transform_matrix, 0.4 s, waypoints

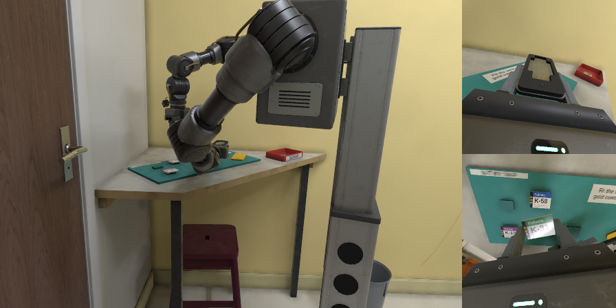R 572 -237 982, 1 0 -100, -16 -99 0, 55. L 428 -348 935, 16 -99 0, -99 -16 0, 58. Base. Camera -55 878 1214, 32 -92 -23, -94 -34 4
right matrix: 0.987 -0.158 0.008 0.572 -0.158 -0.987 -0.001 -0.237 0.008 0.000 -1.000 0.982; gripper: 0.055
left matrix: 0.000 -0.986 0.165 0.428 -0.001 -0.165 -0.986 -0.348 1.000 0.000 -0.001 0.935; gripper: 0.058
base: 0.000 0.000 0.000

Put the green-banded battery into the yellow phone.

right matrix: 0.998 0.057 0.000 0.483 0.057 -0.998 -0.001 -0.328 0.000 0.001 -1.000 0.987; gripper: 0.045
left matrix: -0.001 -0.986 0.165 0.427 0.001 -0.165 -0.986 -0.347 1.000 -0.001 0.001 0.935; gripper: 0.048
